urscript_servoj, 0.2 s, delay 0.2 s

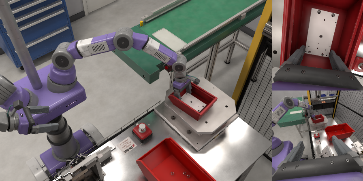R joints -9 4 -14 110 48 67 66, 409 -84 483, 17 87 -46, 99 -13 11, 94. L joints 45 50 2 56 -10 49 146, 487 596 147, 23 4 -97, 14 -99 -1, 82. Torso joints 301. Camera 1116 -208 1378, -51 39 -76, 63 78 -3
servoj([-0.1500, 0.0660, -0.2411, 1.9240, 0.8335, 1.1704, 1.1591]) # right
rq_move(0) # right
servoj([0.7846, 0.8773, 0.0334, 0.9829, -0.1826, 0.8511, 2.5569]) # left
rq_move(33) # left
set_torso([0.301])

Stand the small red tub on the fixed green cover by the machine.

servoj([-0.1493, 0.0673, -0.2415, 1.9250, 0.8344, 1.1697, 1.1565]) # right
servoj([0.7785, 0.7752, 0.0790, 0.9968, -0.2182, 0.9267, 2.5869]) # left
set_torso([0.302])
